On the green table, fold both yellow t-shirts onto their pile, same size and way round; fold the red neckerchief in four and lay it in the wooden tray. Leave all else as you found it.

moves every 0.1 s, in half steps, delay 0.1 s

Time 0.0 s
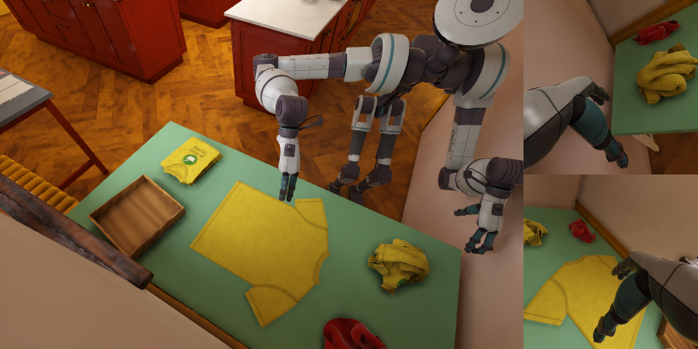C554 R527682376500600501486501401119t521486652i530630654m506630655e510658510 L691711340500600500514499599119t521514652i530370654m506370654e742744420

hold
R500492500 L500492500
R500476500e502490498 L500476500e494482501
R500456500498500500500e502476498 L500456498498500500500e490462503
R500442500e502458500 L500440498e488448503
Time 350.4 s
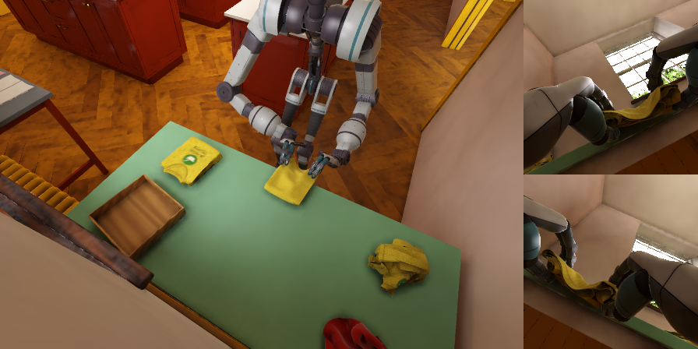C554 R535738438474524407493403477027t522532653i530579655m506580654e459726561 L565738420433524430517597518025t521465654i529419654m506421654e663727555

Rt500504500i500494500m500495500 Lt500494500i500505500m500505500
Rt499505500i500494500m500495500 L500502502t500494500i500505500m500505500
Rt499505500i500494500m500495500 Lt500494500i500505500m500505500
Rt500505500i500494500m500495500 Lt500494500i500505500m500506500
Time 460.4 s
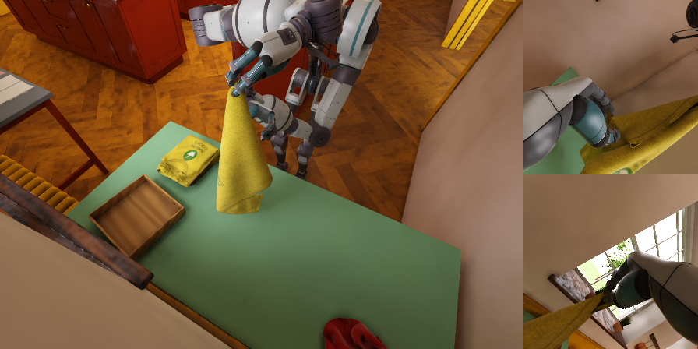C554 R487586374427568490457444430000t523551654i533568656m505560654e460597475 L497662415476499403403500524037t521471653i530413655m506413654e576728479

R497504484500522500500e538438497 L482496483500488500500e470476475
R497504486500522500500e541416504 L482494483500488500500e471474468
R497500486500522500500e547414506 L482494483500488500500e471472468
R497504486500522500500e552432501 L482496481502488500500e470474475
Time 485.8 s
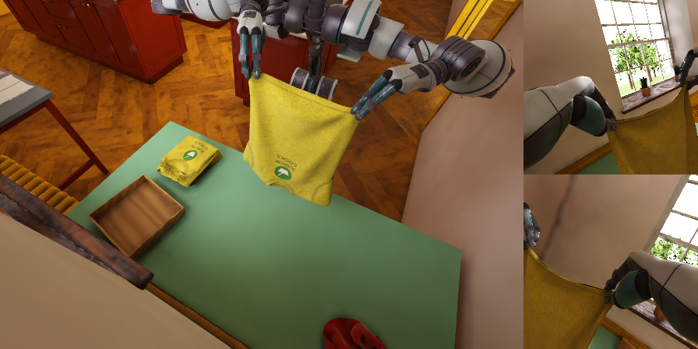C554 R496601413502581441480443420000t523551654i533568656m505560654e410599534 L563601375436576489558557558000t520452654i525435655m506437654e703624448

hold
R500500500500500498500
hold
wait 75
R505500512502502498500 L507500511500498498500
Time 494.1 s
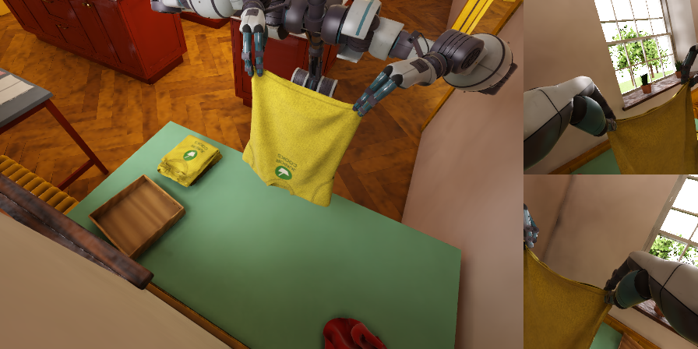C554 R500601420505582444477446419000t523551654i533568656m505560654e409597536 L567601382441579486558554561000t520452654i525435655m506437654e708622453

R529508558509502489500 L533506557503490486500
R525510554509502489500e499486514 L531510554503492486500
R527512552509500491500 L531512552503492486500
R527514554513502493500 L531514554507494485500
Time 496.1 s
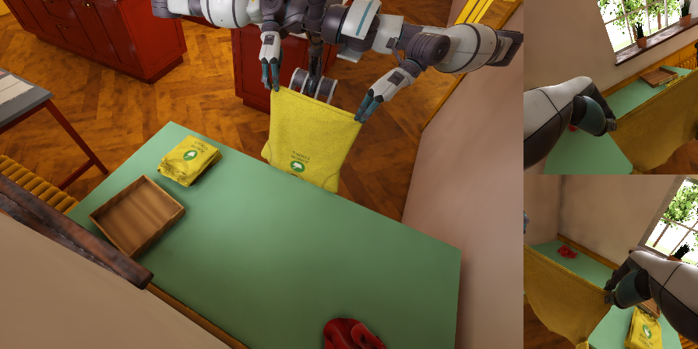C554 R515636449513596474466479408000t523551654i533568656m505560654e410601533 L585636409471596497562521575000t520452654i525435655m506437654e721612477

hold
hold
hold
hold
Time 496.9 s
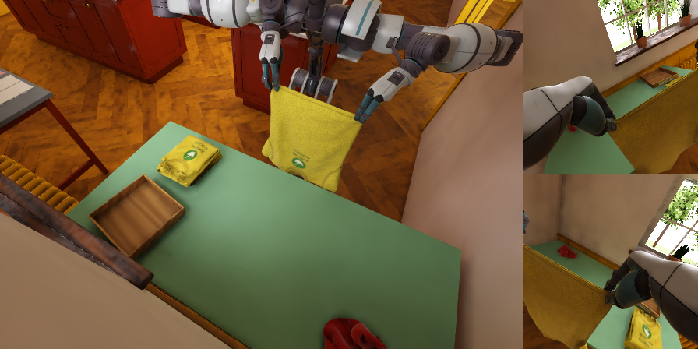C554 R515636449513596474466479408000t523551654i533568656m505560654e410601533 L585636410471596497562521575000t520452654i525435655m506437654e721612477

hold
hold
hold
hold
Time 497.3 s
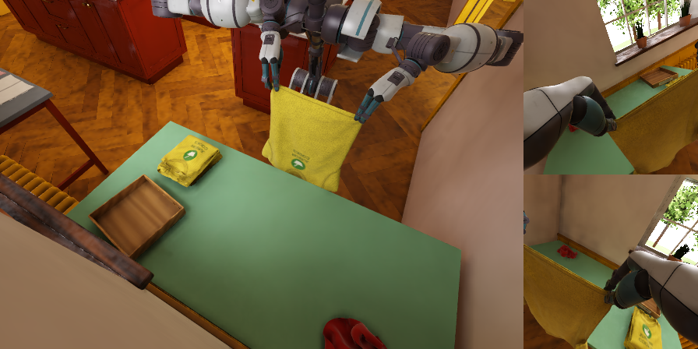C554 R515636449513596474466479408000t523551654i533568656m505560654e410601533 L585636410471596497562521575000t520452654i525435655m506437654e721612477

hold
hold
hold
hold
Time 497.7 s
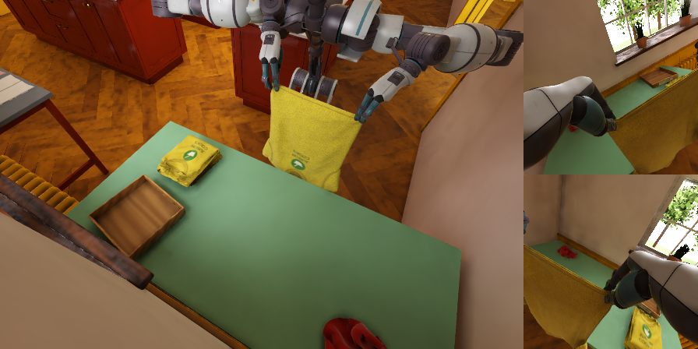C554 R515636449513596474466479408000t523551654i533568656m505560654e410601533 L585636410471596497562521575000t520452654i525435655m506437654e721612477

hold
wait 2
R498502498 L500502498
R495508492 L495508492502500498500
R491518485 L491516485
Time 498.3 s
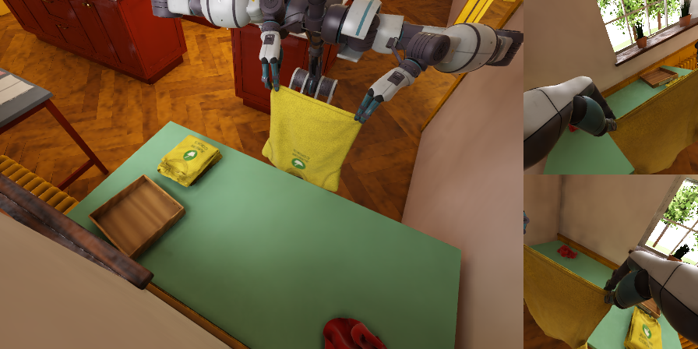C554 R515636449513596474466479408000t523551654i533568656m505560654e410601533 L585636409471596497562521575000t520452654i525435655m506437654e721612476

R483528471502500500500 L483528471502498498500
R479536462502502500500 L481536462
R476538458504502498500 L476538458502498498500
R476538458502502498500 L476538458502498498500
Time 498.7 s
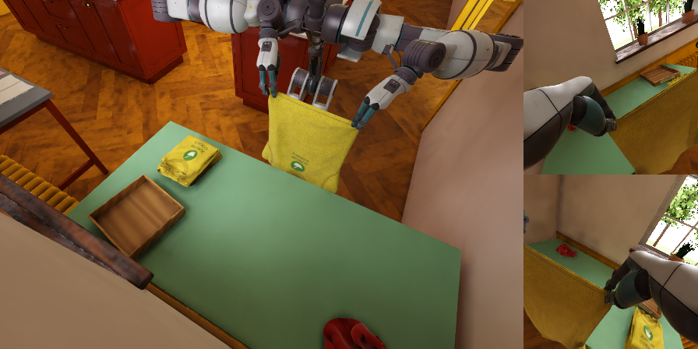C554 R511642443513596475466481408000t523551654i533568656m505560654e409607532 L582642404472596498562520576000t520452654i525435655m506437654e717615469

R474536458502502500500e498522498 L476534458502496498500
R474534458502502500500e498518498 L476534458502496498500
R476528456502502500500e501514494 L476530456502496498500
R474528454504502500500 L474530454504498496500
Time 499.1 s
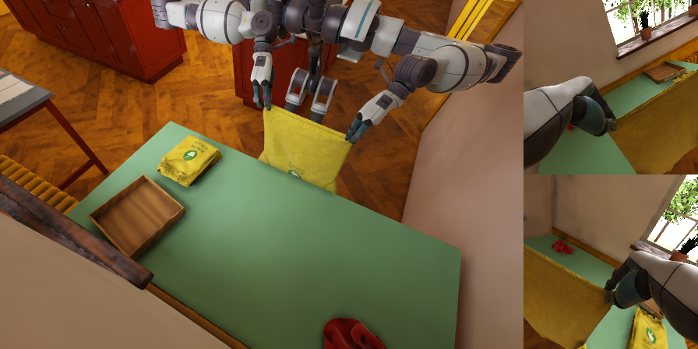C554 R507649435513597477465483408000t523551654i533568656m505560654e409611531 L577649395474596500560517578000t520452654i525435655m506437654e712621459

R474528452504502500500 L474526452504498496500
R472526450504502498500 L472526452503498494500
R471524448504502498500 L472522450
R472522450506502499500e505508486 L470522450502498496500
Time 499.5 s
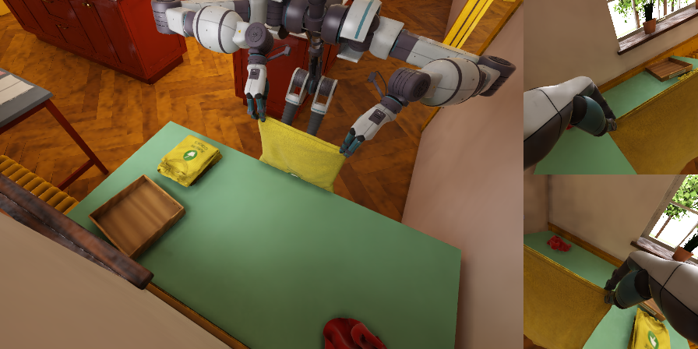C554 R501655425513597480463486408000t523551654i533568656m505560654e410615529 L572654386477597502560513579000t520452654i525435655m506437654e704627449

R472522450506502499500e507506483 L472522450502498496500
R471520448504502500500e509504483 L471522448503498494500
R471522448504502500500 L473522448503498494500
R472522450504504500500 L472524450502498496500
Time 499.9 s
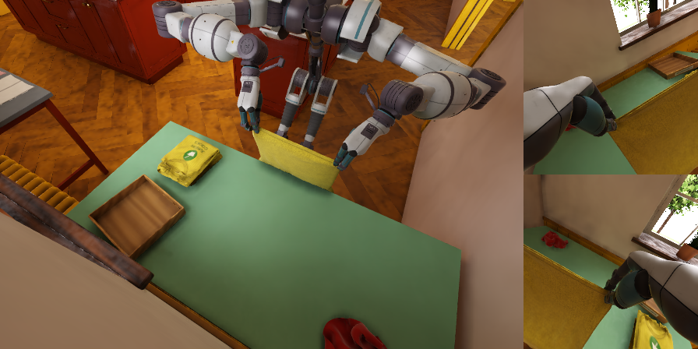C554 R496659415514598485462491408000t523551654i533568656m505560654e411616525 L566659376480598504560509580000t521452654i525435655m506437654e695633439

R472526452506502499500 L472528452502496496500
R474526452504502500500 L472526452502496496500
R474528454504502500500e510508479 L474526454503498494500
R474530454506502497500e510508479 L474530454503500494500e457514470
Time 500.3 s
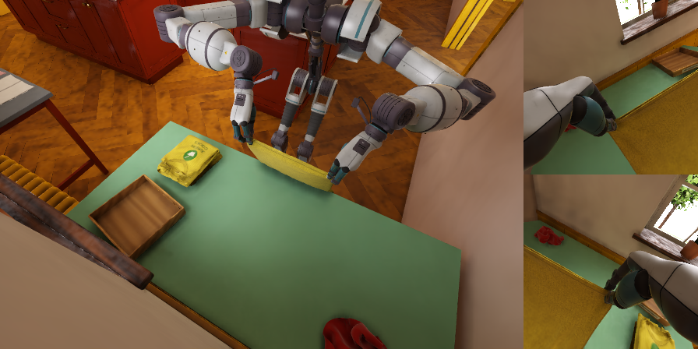C554 R490664406514598488461495408000t523552654i533568656m505560654e413619521 L560664366483598506558505581000t521452654i525435655m506437654e686639432

R474530456506502497500e510510481 L474532456504500496500
R474532456506502497500e512514479 L476532456504498496500
R476538458506500499500e512516477 L476538460503498494500
R476538458506500499500e512516477 L476538458503498494500
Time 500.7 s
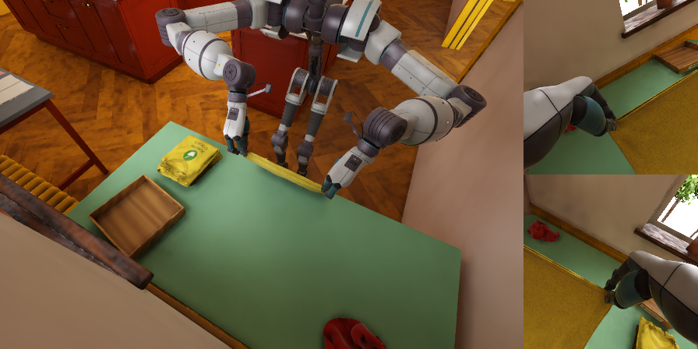C554 R485671397515599493460500408000t523552654i533568656m505560654e416621516 L555671358486599510558500581000t520452654i525435655m506437654e677642426

R476540458506500499500e512516479 L476540458504500496500
R478540458506502497500e514518477 L476540458504500496500
R478540458504502498500e516516477 L476540460504498496500
R477542462506502499500 L478544460503498494500
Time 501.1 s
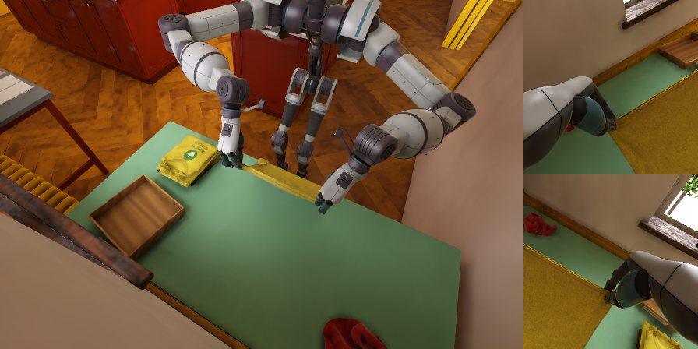C554 R481679389517599498460505409000t523552654i533568656m505560654e419624511 L551679350490599513558495581000t521452654i525435655m506437654e668645421

R476542460506500499500 L478542460503498494500
R476544460506500499500 L477544462504500496500
R479546462506500497500 L477544462504500496500
R479544462506502499500 L479544462504500496500
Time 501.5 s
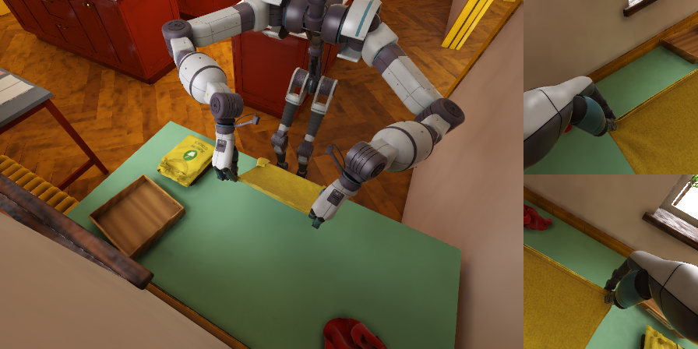C554 R476688381517598503460510409000t523552654i533568656m505560654e423628506 L546688342493598517557490581000t521452654i525435655m506437654e659649418

R479542462506502499500 L479544462503498494500
R479542462504500500500 L479544464503498494500
R479544464504500500500e524516472 L479546464503500494500
R479546464504500500500e526516472 L479546464504500496500
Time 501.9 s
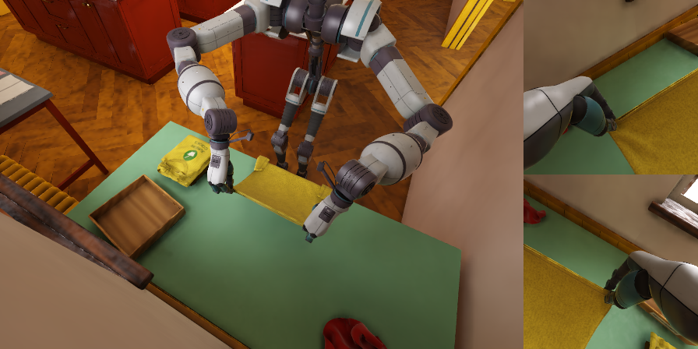C554 R472697374519598507460514410000t523552654i533568656m505560654e428632500 L542697335497598520556485581000t521452654i525435655m506437654e648652414

R481544464506500499500e527516469 L479544464502500496500
R481548466506500499500e530522471 L481546466502500496500
R483548467506500499500e532524471 L481548468501500494500
R481546466504500500500e534522471 L481546466501500494500
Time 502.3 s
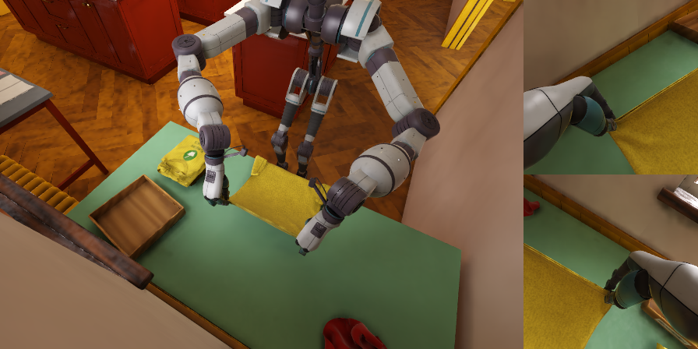C554 R468706367519597512460519410000t523552654i533568656m505560654e434636494 L538706328500597523556481581000t521452654i525435655m506437654e638654412

R481546466504500500500 L479548468501500494500
R481550468504500502500 L481550468502500496500
R481548466504500502500 L481546466502500496500
R481548466506500499500 L481548464503500494500
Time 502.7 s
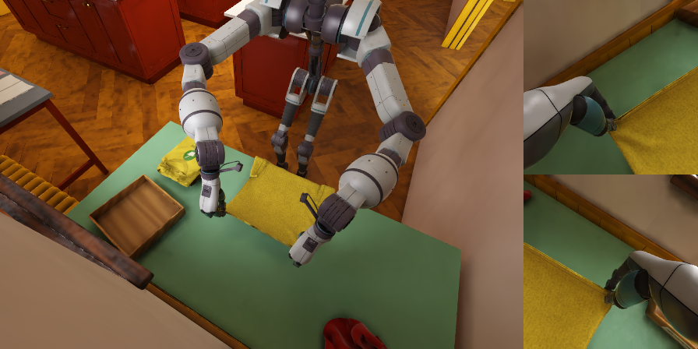C554 R465716361520597516460523411000t523552654i533568656m505560654e442641487 L535716321504597525556477580000t521452654i525435655m506437654e625656411

R481548464506500499500 L479548464503500494500
R479548466508500501500 L479548466503500492500
R483538469506500501500 L484540473503502492500
R490528479506500501500 L486526479
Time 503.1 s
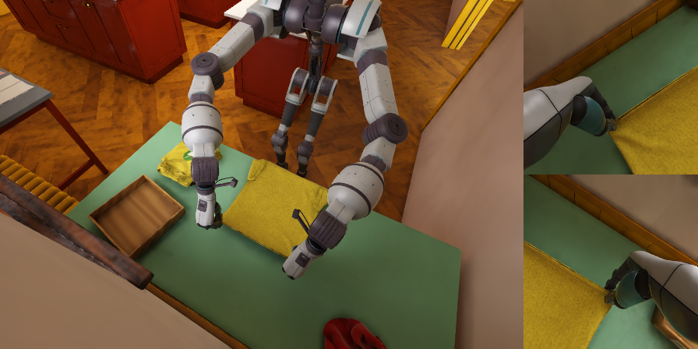C554 R461725354521595522461528412000t523552654i533568656m505560654e455646478 L531725315508595529554472579000t521452654i525435655m506437654e607656410

R495514490 L495512488500500496500
L498504498
hold
hold
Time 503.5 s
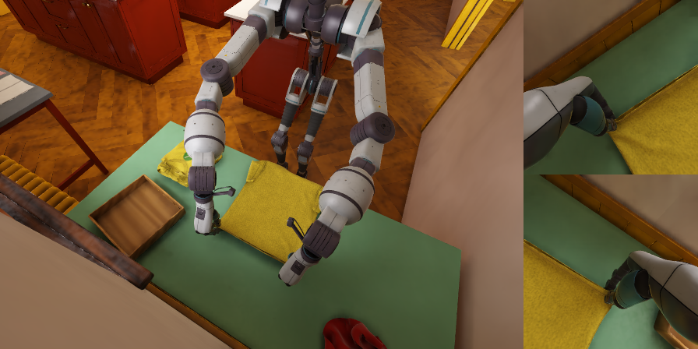C554 R460728352520595523461530413000t523552654i533568656m505560654e460647476 L530727313510595529554470578000t521452654i525435655m506437654e603655410

R498502498
R498502498
hold
hold
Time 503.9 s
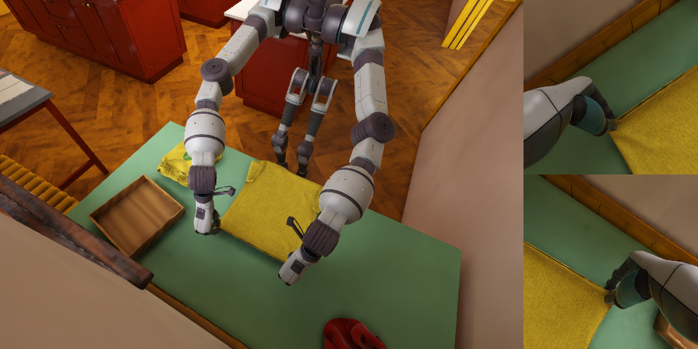C554 R460728352520595523461530413000t523552654i533568656m505560654e460647476 L530728313510595529554470579000t521452654i525435655m506437654e603656410

hold
hold
hold
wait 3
R498502496 L498502496
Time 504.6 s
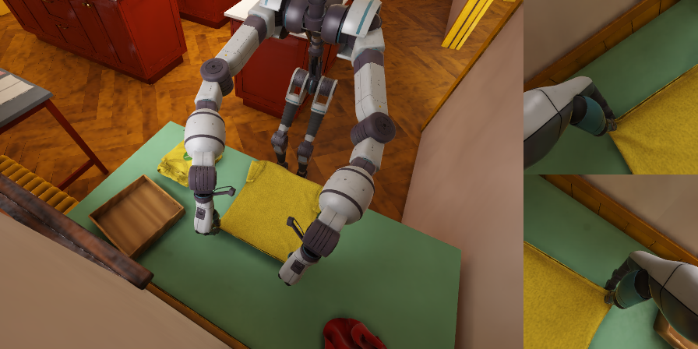C554 R460728352520595523461529413000t523552654i533568656m505560654e460647476 L530728313510595529554470579000t521452654i525435655m506437654e603656410

R497506492500500502500 L495506492
R495512486500500504500 L493512487498502498500
R492516483503498506500 L490516483496502496500
R490518481503498508500 L488518481495502494500
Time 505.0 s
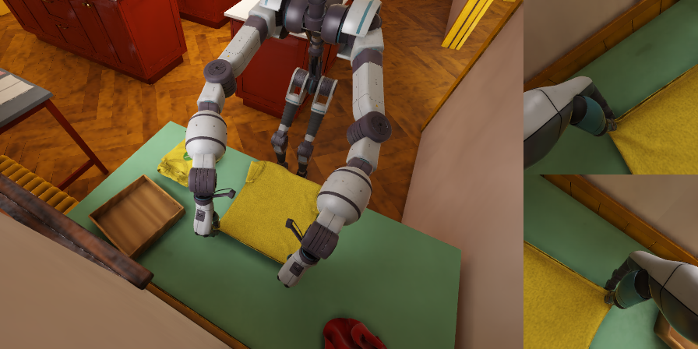C554 R458730350518595524460529413000t523552654i533569656m505560654e466648472 L529730310511595528554470579000t521452654i525435655m506437654e597655410

R494516480503498508500 L486518483493502493500
R495514486503498508500 L491516487493502493500
R497512492503498508500 L495512492495502492500
Re566498476 L498504496498502496500
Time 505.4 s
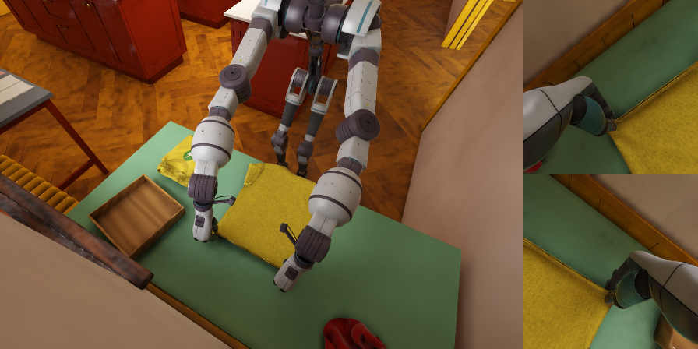C554 R457733347514596526461530413000t523552654i533569656m505560654e482648465 L527733308516596525554470579000t521452654i525435655m506437654e587653412

R500504500 L498500498
hold
R498502500500500502500
hold
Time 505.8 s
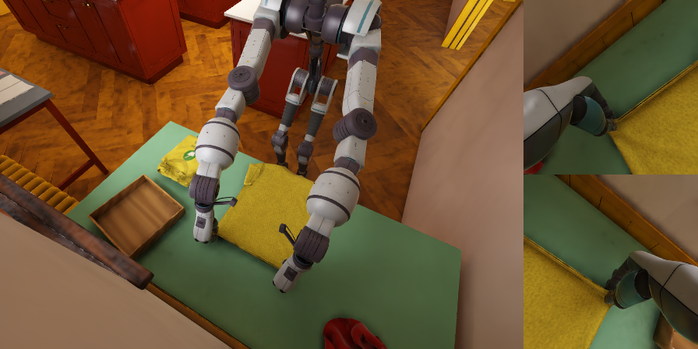C554 R457733347512596527460529413000t523552654i533569656m505560654e487648464 L527733308516596524554471579000t521452654i525435655m506437654e586653412

R500500500
hold
hold
hold
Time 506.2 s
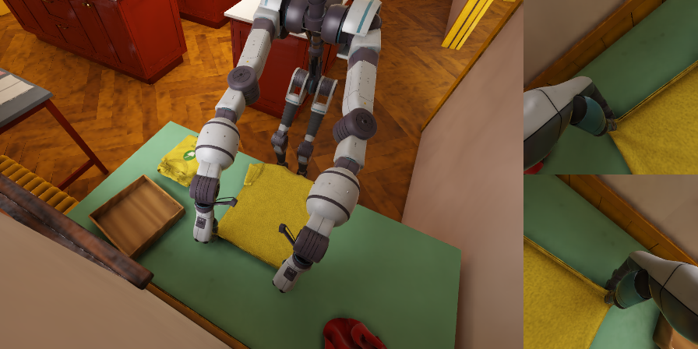C554 R457733347512596527460529413000t523552654i533569656m505560654e487648464 L527733307516596524554471579000t521452654i525435655m506437654e586653412

Rt501525489m502493496
Rt500515494i497489495m501501499 Lt503483493i504512495m500500498
Rt499495498i498509500m501513500 Lt501503498i503495499m500487500
Rt499482500i498516500m500519501 Lt500517500i503488499m500480501
Rt499477500i498518500m500523501 Lt499520500i501482500m500482501
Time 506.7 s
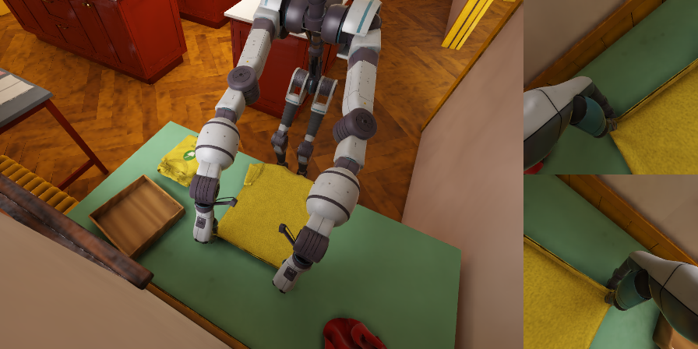C554 R457733347512596527460529413005t522548652i531575656m506571654e487648464 L527733307517596524554471579006t522455653i529430654m506426654e586653412

Ri499511499 L500500500t500517501i501482500m500489501
Rt499492500i500503499m500507500 Lt500506500i501490500
Li500497500m500498500
hold
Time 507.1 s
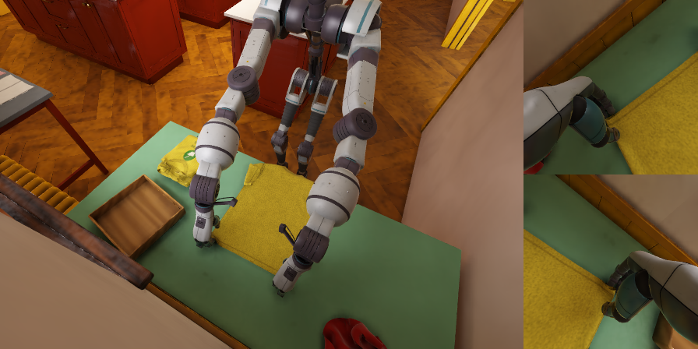C554 R457733347512596527460529413035t521530653i530585655m506585655e487648464 L527733307517596524554471579035t521470653i529414655m506415654e586653412

Rt500501500 Li500501500
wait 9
B501500500
B509500500
B524500500
B541500500
